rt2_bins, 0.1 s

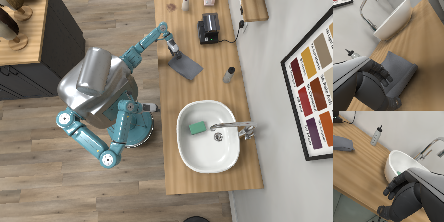R 313 116 1046, -7 12 -99, 76 65 2, 25, tips 15 26 124, 21 66 125, 4 67 125. L 129 556 907, 22 -2 -97, -96 15 -22, 38, tips 15 -20 124, 21 -73 125, 4 -73 125. Camera 671 -85 2260, -22 20 -95, 75 66 -4

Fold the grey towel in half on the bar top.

0 128 128 128 128 128 128 188 128 128 128 128 128 128 128 128 128 128 128 128 129 131 128 153 128 128 128 128 128 128 128 128 128
